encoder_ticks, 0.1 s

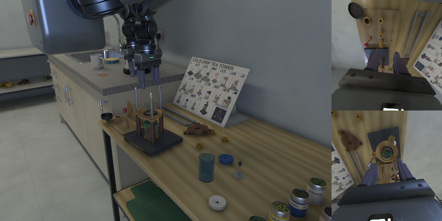R joints 103 8 -109 126 -68 1 109, 285 -13 1025, 0 0 -100, -99 -13 0, 55. L joints 103 57 -119 130 -62 -2 65, 352 220 1007, -1 -17 -99, 100 -9 0, 38. Torso joints 506. Base. Camera -192 -880 1312, 50 78 -38, 84 -55 -2
3225,2134,803,3487,1271,2054,3289,55,3225,2694,691,3527,1337,2029,2785,38,506,0,0,2048

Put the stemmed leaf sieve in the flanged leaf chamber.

3274,2182,841,3526,1254,2112,3283,35,3226,2693,691,3528,1337,2029,2786,38,505,0,0,2048
